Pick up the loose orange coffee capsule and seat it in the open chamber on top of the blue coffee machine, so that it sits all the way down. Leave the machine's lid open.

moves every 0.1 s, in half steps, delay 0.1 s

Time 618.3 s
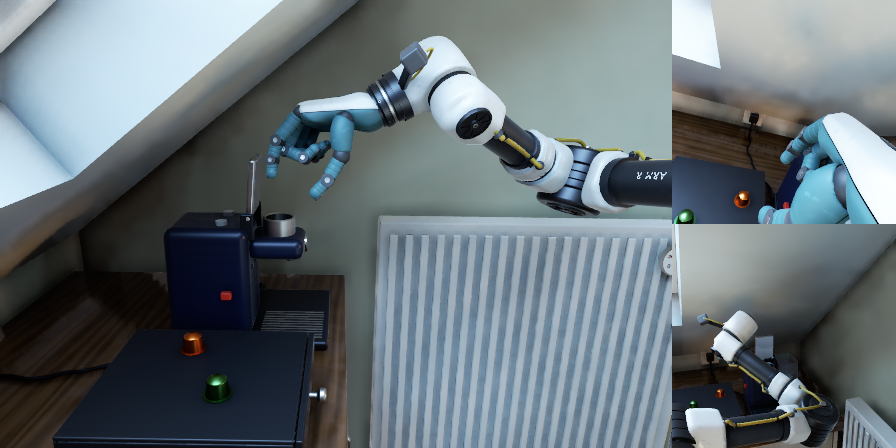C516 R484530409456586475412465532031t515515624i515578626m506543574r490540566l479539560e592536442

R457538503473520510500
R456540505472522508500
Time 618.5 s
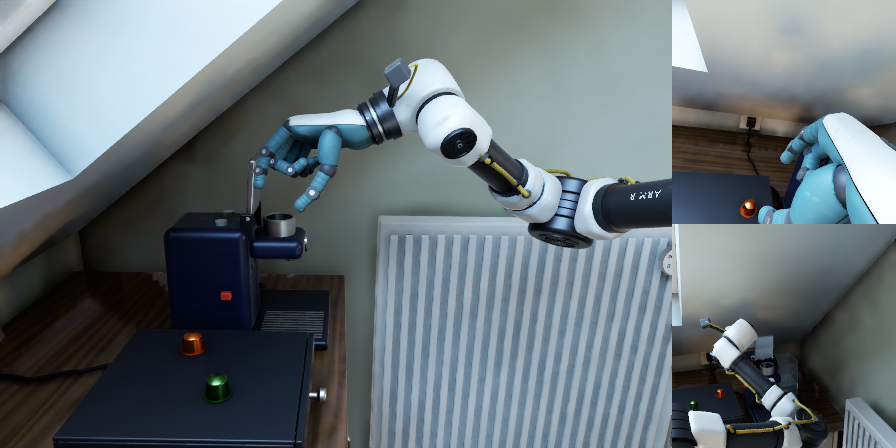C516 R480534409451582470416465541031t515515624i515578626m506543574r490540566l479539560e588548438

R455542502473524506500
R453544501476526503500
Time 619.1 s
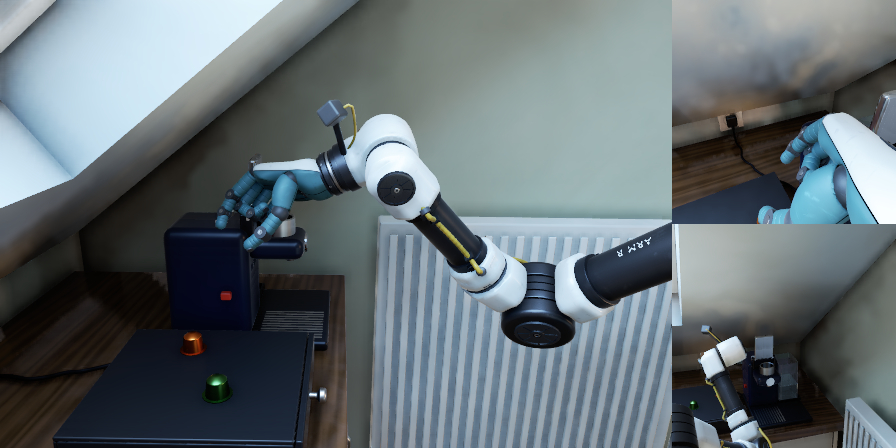C516 R465549409442573465432478570031t515515624i515578626m506543574r490540566l479539560e570574412

R450558486490526478500
R455564489494524475500
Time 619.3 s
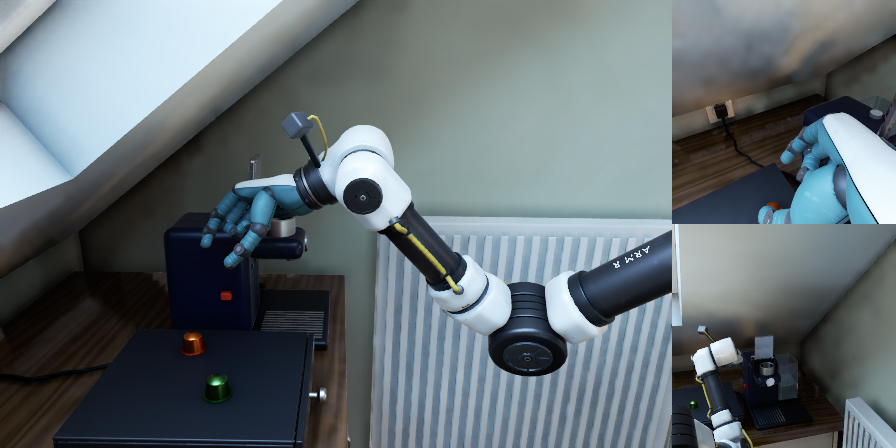C516 R459555408444576467437486576031t515515624i515578626m506543574r490540566l479539560e562577400

R461570498499520472500
R465576503501518473500
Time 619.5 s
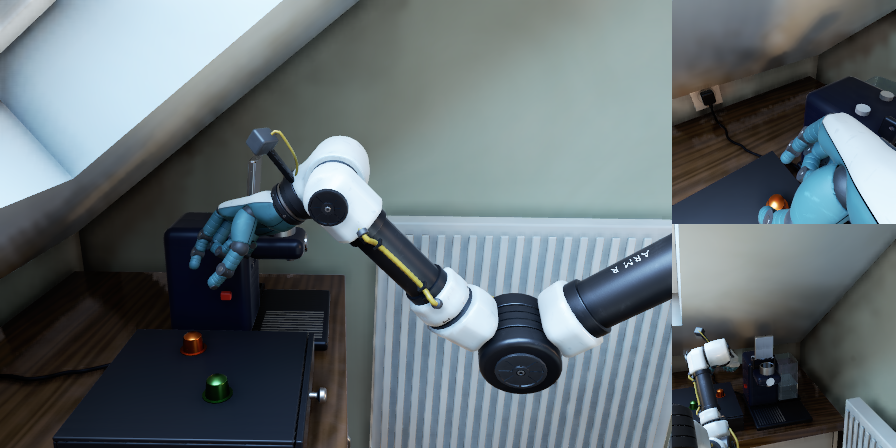C516 R455562408449580470442494581031t515515624i515578626m506543574r490540566l479539560e556577392

R473568504502512480500
R487552502502506488500
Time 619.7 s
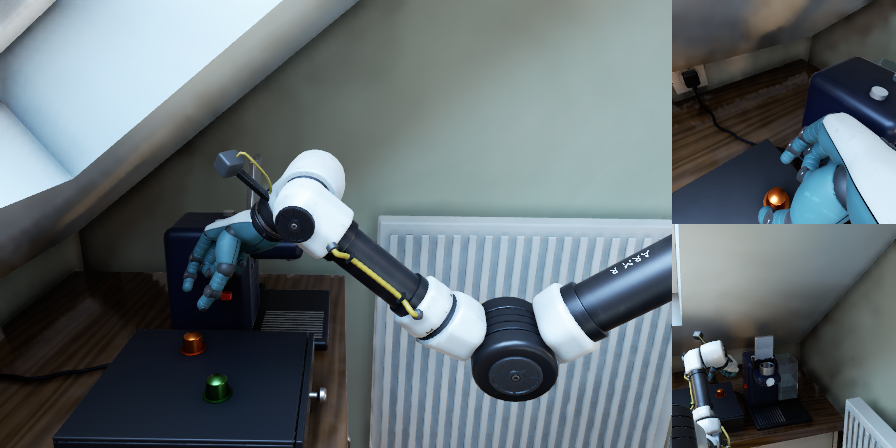C516 R451571408455585473446499584031t515515624i515578626m506543574r490540566l479539560e552576386

R496530501
R503512499
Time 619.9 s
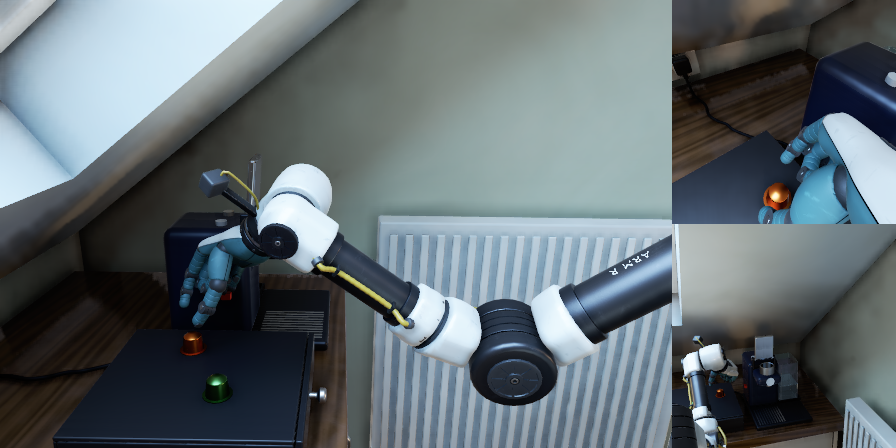C516 R450576409458587474448500585031t515515624i515578626m506543574r490540566l479539560e551576384

hold
hold
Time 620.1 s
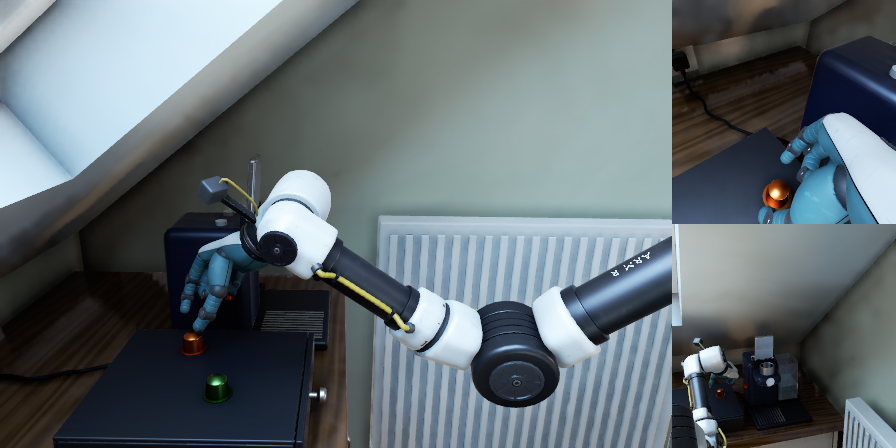C516 R450577409458587474448500585031t515515624i515578626m506543574r490540566l479539560e551576384

hold
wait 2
R503494497
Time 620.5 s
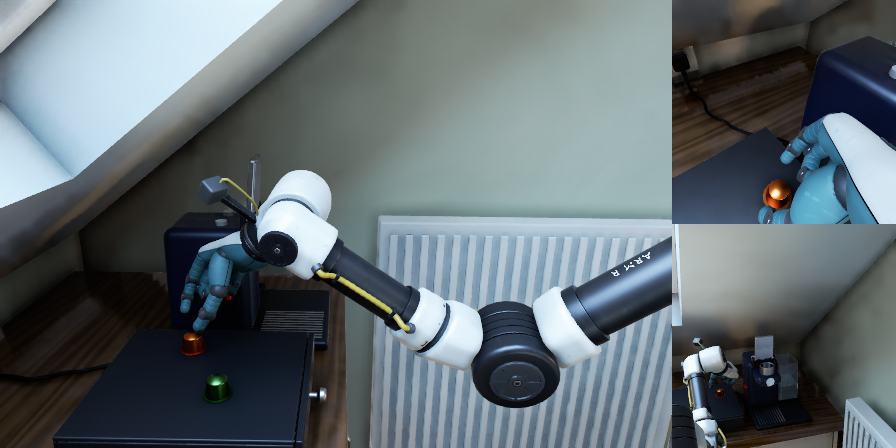C516 R450577409458587474448500585031t515515624i515578626m506543574r490540566l479539560e551576383

R503492497
R503492497
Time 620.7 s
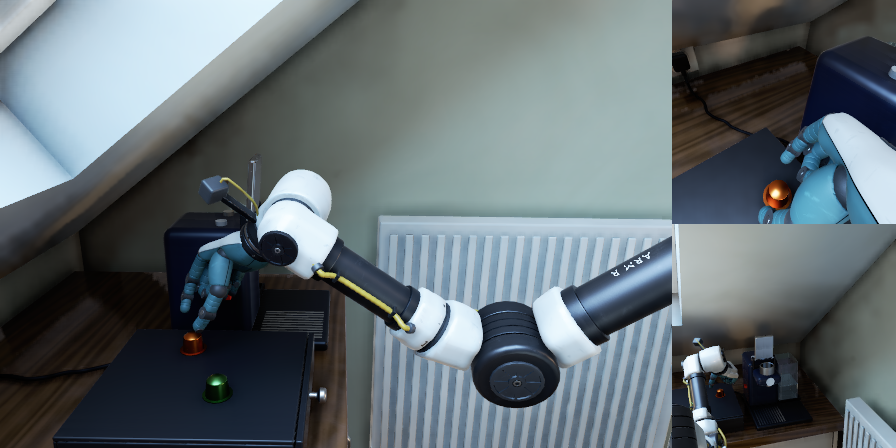C516 R450577409458587474448500585031t515515624i515578626m506543574r490540566l479539560e551576383

hold
hold
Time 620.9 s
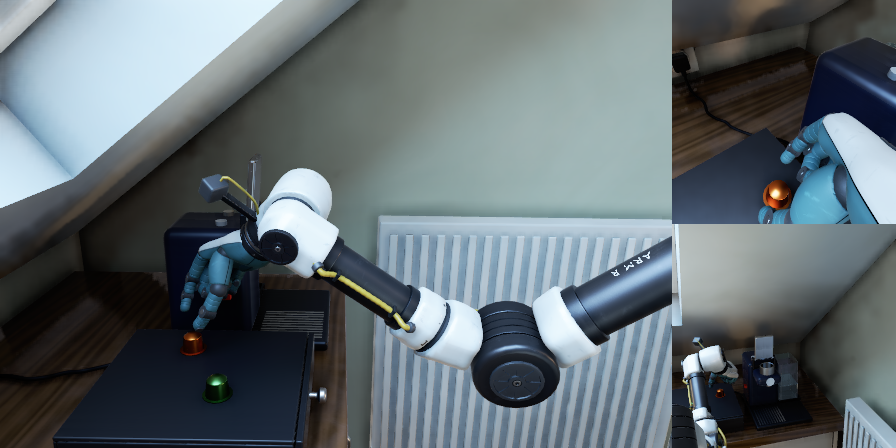C516 R450576409458587474448500585031t515515624i515578626m506543574r490540566l479539560e551576383

R501512503t500503500i500497500
R499526508t500506500i500495500
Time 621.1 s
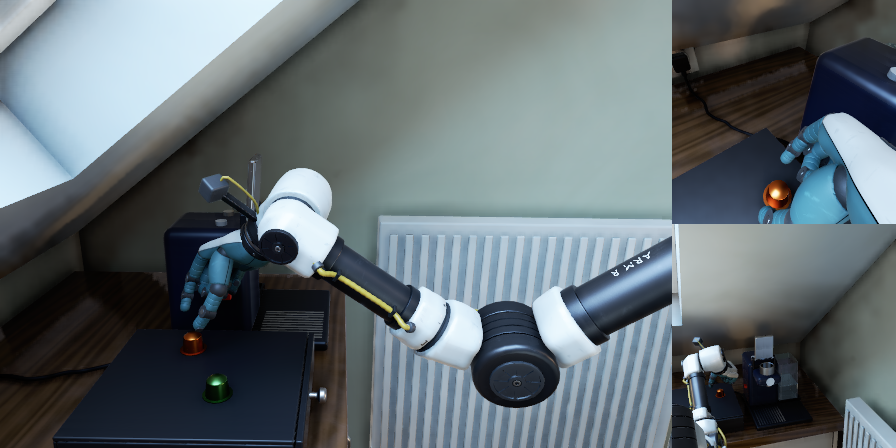C516 R450576409457587474448500585030t515515624i515578626m506543574r490540566l479539560e551576383

R499536510i500495500
R500534506t500505500i500496500
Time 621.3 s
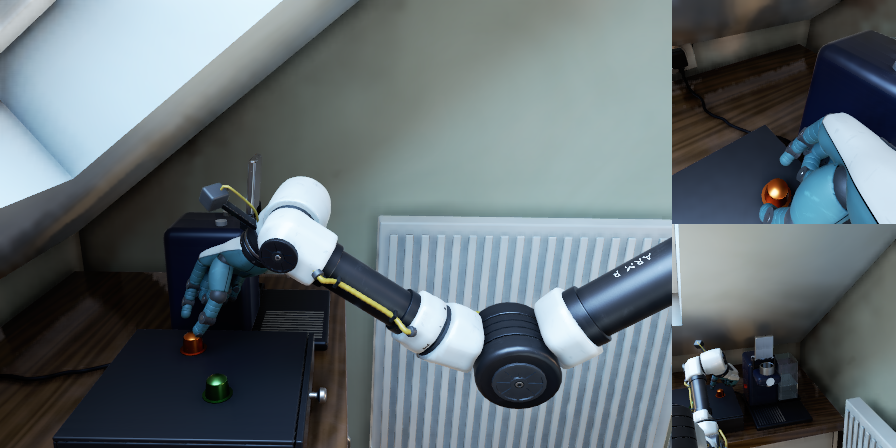C516 R450580410458587474448500585025t515519624i515575626m506543574r490540566l479539560e552577384

R501528503t500504499i500495499m500500499r500500499l500501499
R503518499t500501500i500498500m499500500r499500500l500501500
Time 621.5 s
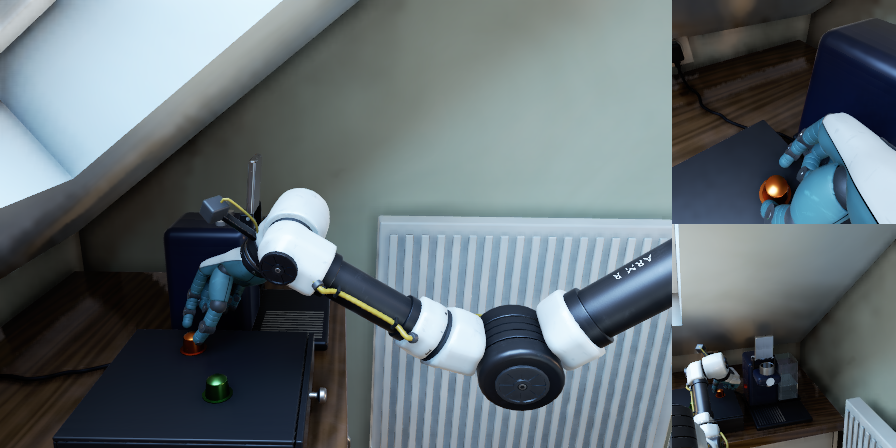C516 R450584411458587474448500585021t515522624i515573626m506543574r490540566l479539560e553578384

R503508499t500503499i500495499m500500499
Rt500499500i500501500m500500501
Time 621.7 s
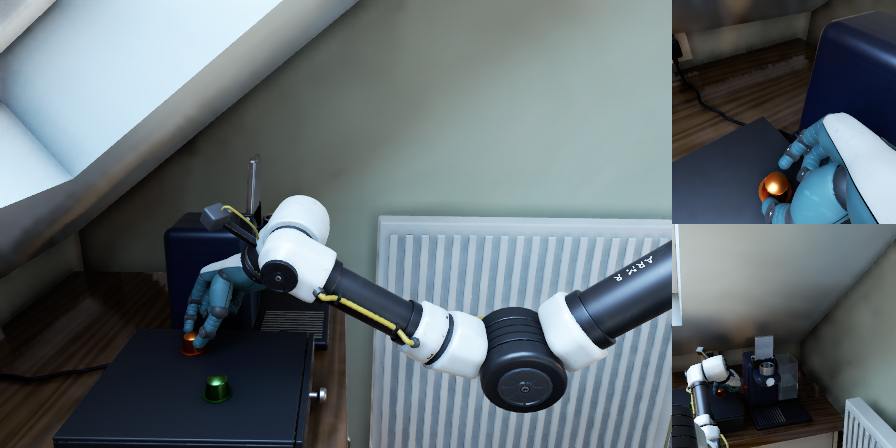C516 R450586411458587474448500585019t515523624i515571625m506543574r490540566l479539559e554579384

Ri500501500
Rt500503501i500497501r501500500
Ri500496500
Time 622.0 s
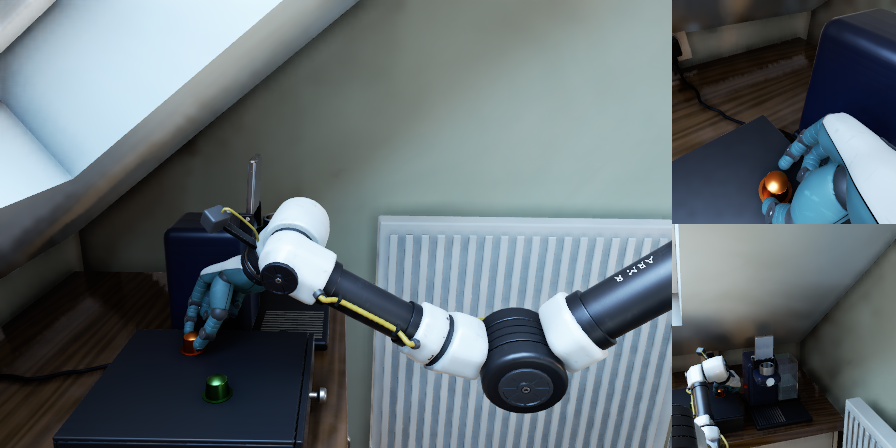C516 R449586411458587474448500585019t515523624i515571625m506543574r489540566l479540560e554579384

Rt500504500i500495500
Rt500505500i500494500
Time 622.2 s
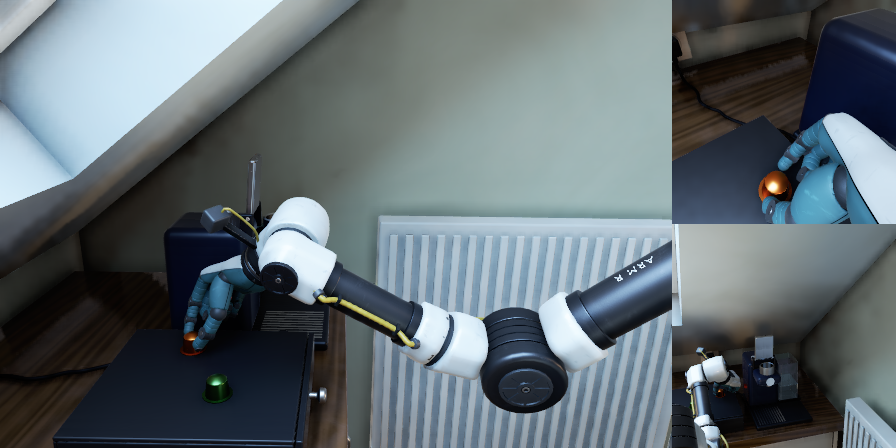C516 R449586411458587474448500585015t515525625i515568626m506543574r490540566l479540560e554579384

Rt500505500
Rt500502500i500499500
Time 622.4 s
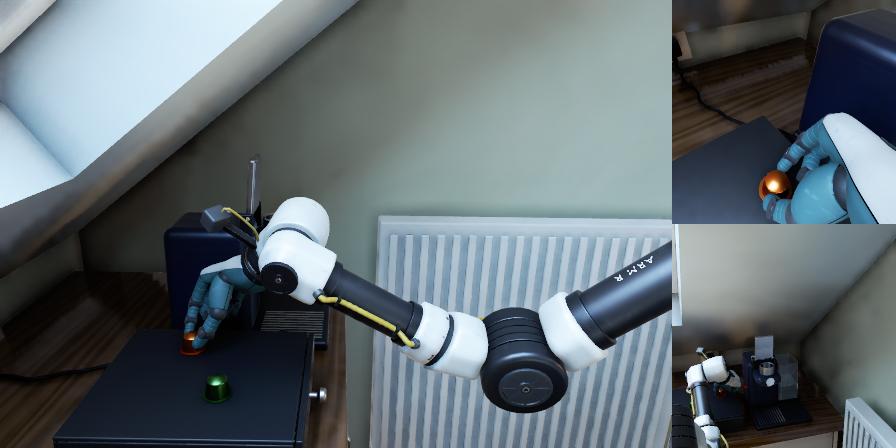C516 R449586411458587474448500585012t515527624i515566626m506543574r490540566l479540560e554579384

Rt500504498i501495498m500500499l500500499
Rt500508497i501491497m500500497r500500497l500500498
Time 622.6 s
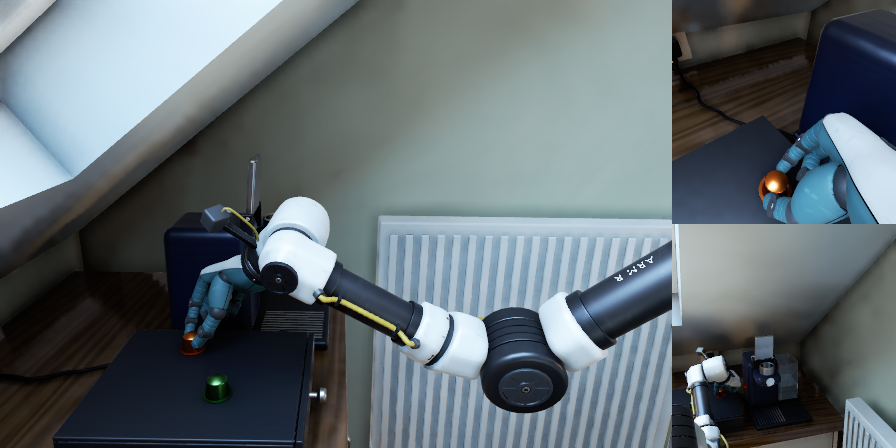C516 R450586411457587474448500585011t515528625i515565626m506543575r490540566l479540560e554579384

Rt501511497i502488497l500500497
Ri501489497m500500497r500500497
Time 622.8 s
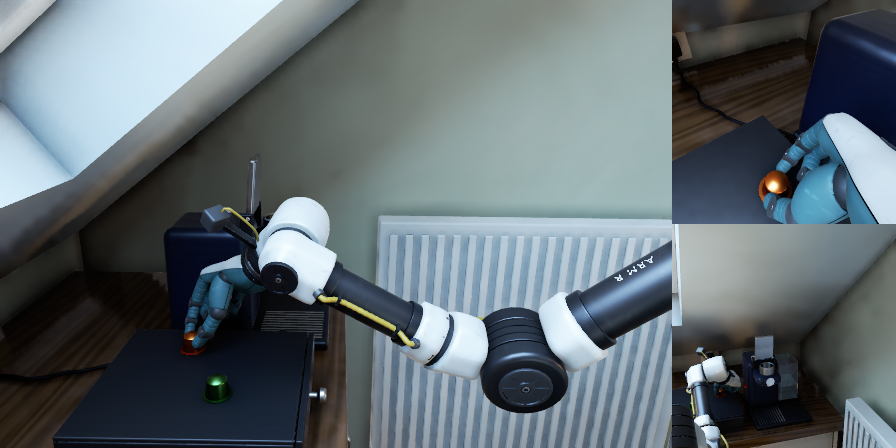C516 R449586411458587474448500585011t515528624i516564625m506543573r490540565l479540559e554579384

Rt501511497m500500497r500500497l501500498
Rm500500497l501501498
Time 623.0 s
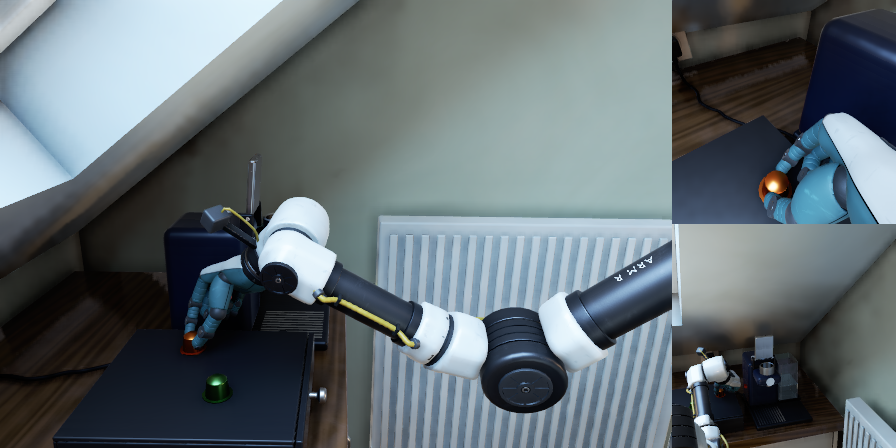C516 R449586411458587474448500585010t515528624i516564625m506543572r491540563l479540557e554579384

Rm500500497r500500497l501501498
hold
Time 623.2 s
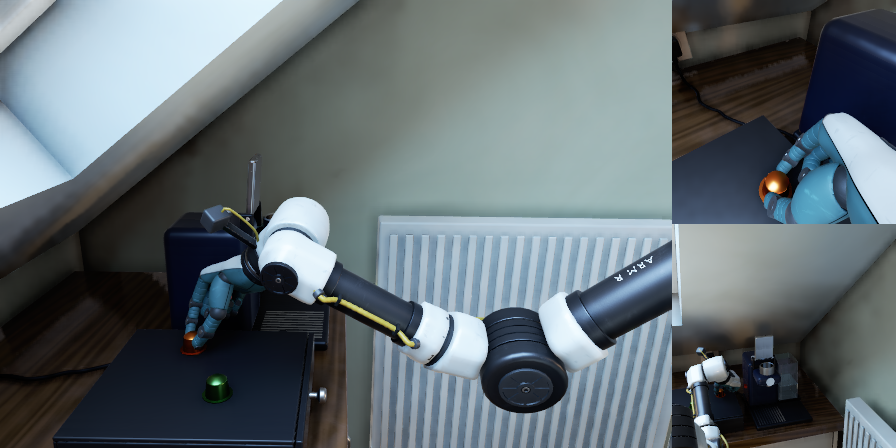C516 R449586411458587474448500585010t515528624i515564625m506544569r491540561l479540555e554579384

R506484496m500500497r499500497l500500498
R511462493
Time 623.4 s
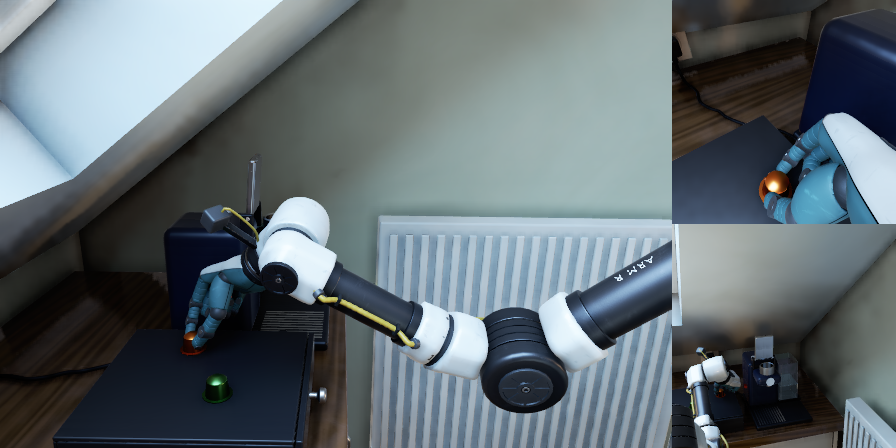C516 R450586411458587474448500585010t515529624i515564625m506544568r491540560l479541554e554579384

R519432494500502500500m500500497r500501497l500500498
R528408497500504500500
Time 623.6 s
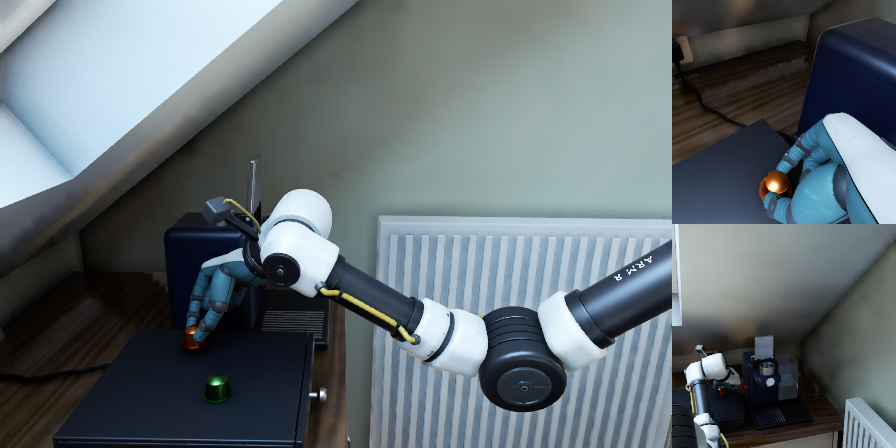C516 R451582410457587474448500585010t515529624i515564625m506544566r490540558l479541553e554579384

R541398503500506500500m500501498l500501498
R554400516500506500500
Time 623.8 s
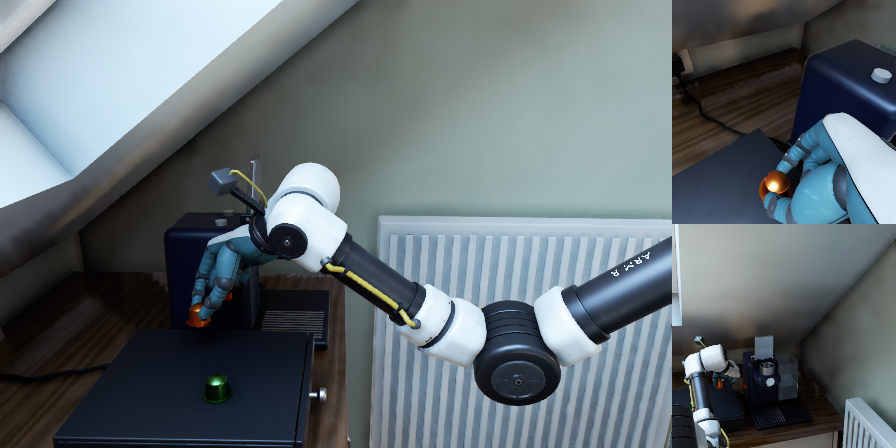C516 R454572410457587475449500586010t515529624i515564625m507544565r491541557l479541552e553577385

R567408528500506500500m500501498r499501499
R577420542500506500500
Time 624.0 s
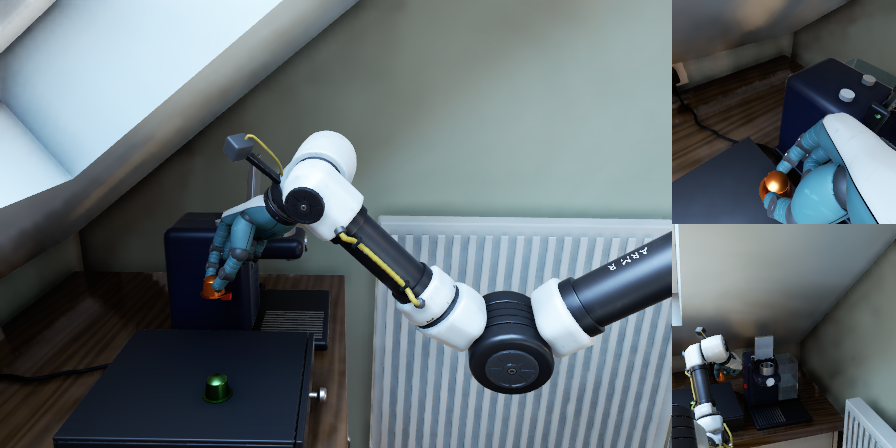C516 R459562412456586476451500587011t515529624i515564625m507545564r491541557l478541551e552575388

R582432552501506498500
R584438559501506498500r500502500
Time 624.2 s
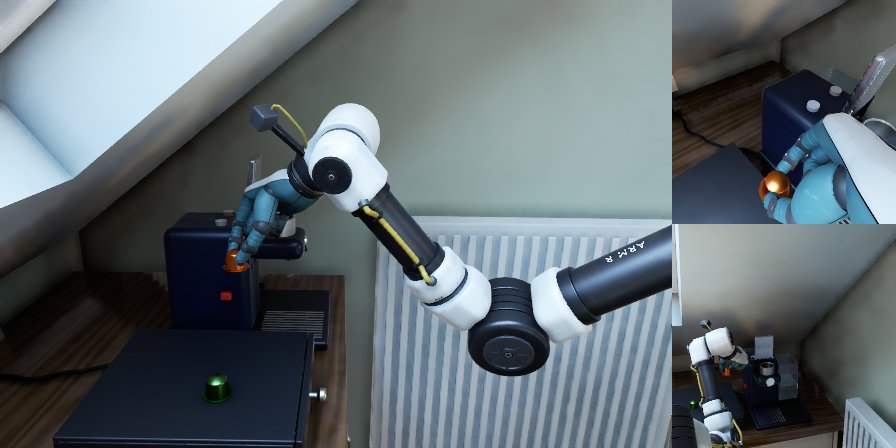C516 R467555417455586477454500589011t515529624i515564625m507545562r490542556l478542551e554573395

R572446568500506500500
R557452582500506500500
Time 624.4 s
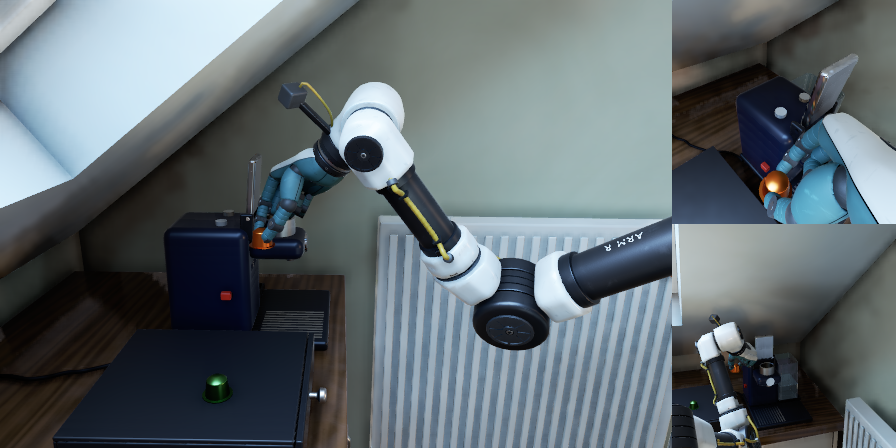C516 R475549424455587478456500590011t515529624i515564625m507545562r490543556l478542551e559571405

R531462592498506499500
R502474595498506499500
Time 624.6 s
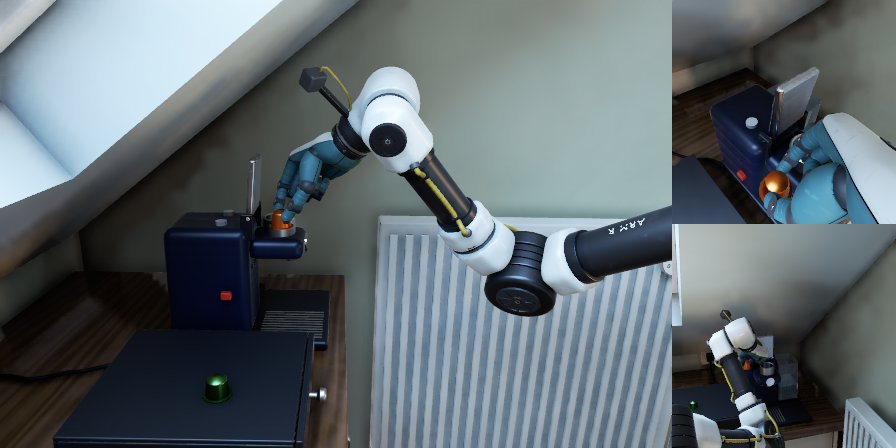C516 R480545433455587479458500591011t515529624i515564625m507545562r490543556l478542551e566565418

R484488581500504500500
R476496560
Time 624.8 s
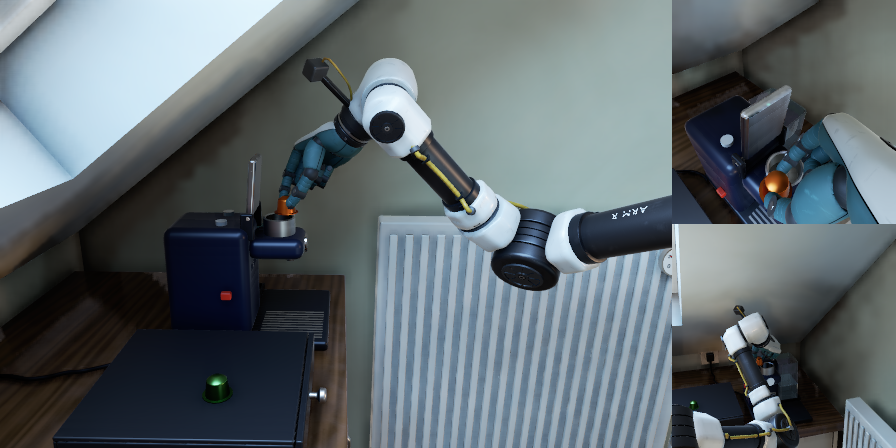C516 R480543443455587479459501591011t515529624i515564625m507545562r490543556l478542551e571559426

R482500534
R491498514
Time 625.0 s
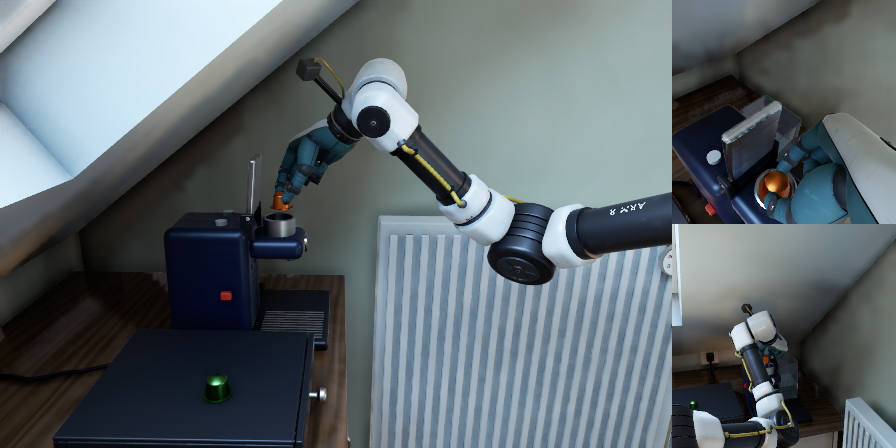C516 R477544448455587479459501591011t515529624i515564625m507545562r490543556l478542551e570557426

hold
hold
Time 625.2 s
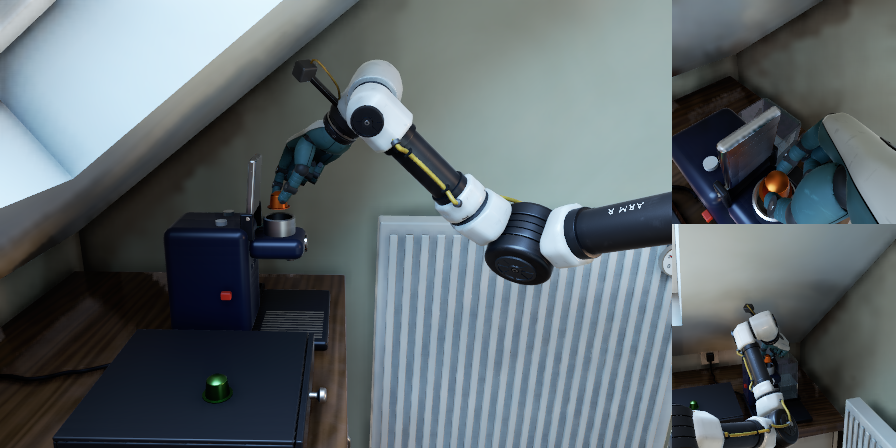C516 R477544449455587480460500591011t515529624i515564625m507545562r490543556l478542551e569556426

hold
R503506497
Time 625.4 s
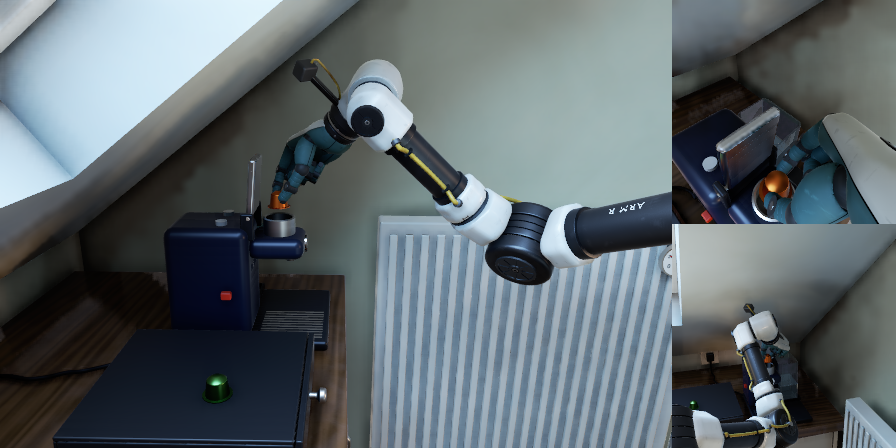C516 R477544449455587480460500592011t515529624i515564625m507545562r490543556l478542551e569556426

R502516494
R501520496
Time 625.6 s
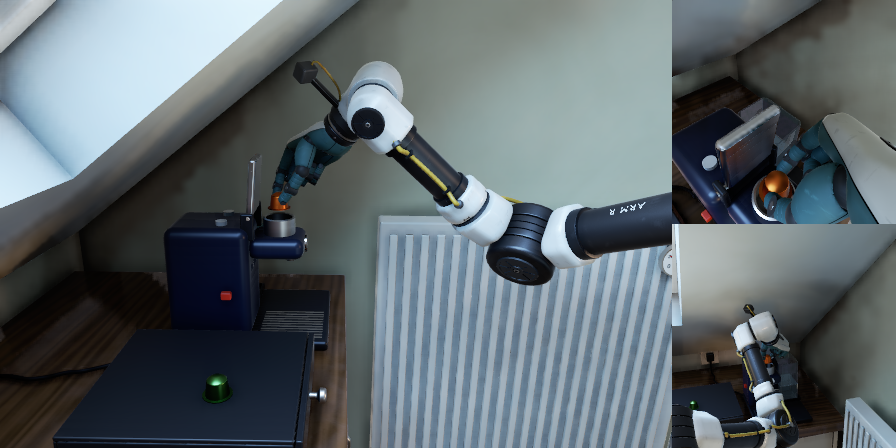C516 R477545449455587480460500592011t515529624i515564625m507545562r490543556l478542551e569556426

R501518496
R503516497
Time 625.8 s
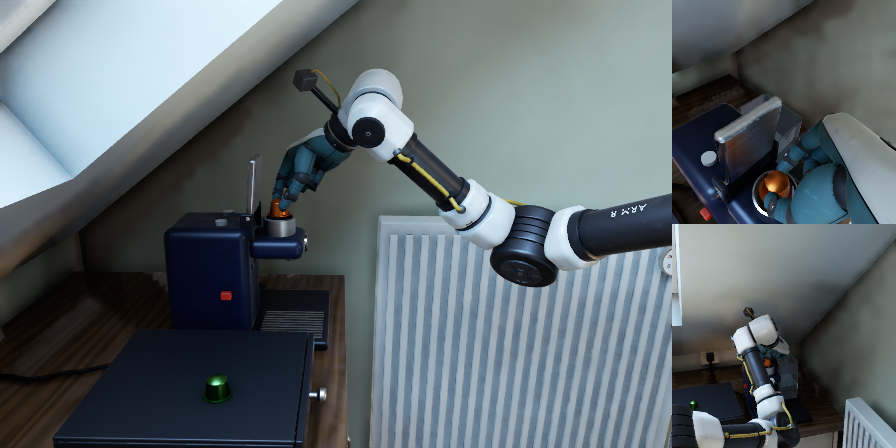C516 R477547449454587480460500592011t515529624i515564625m507545562r490543556l478542551e571557426

R503510497
R503504497
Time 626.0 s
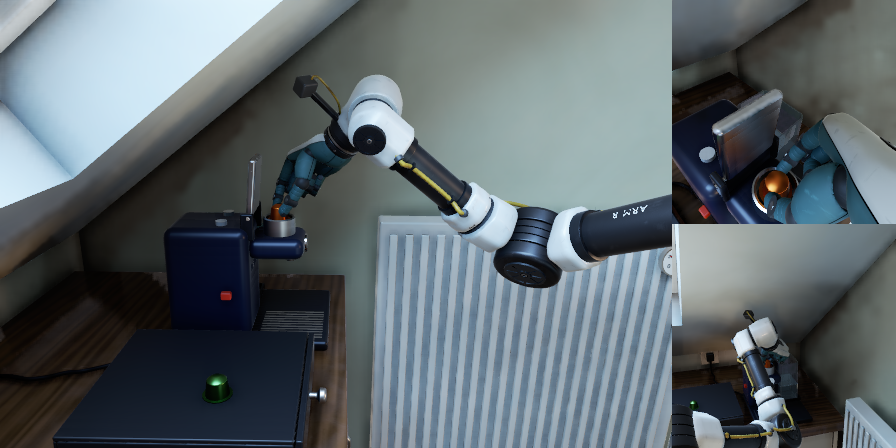C516 R477549449454587480460500592011t515529624i515564625m507545562r490543556l478542551e572558427

hold
R501496498
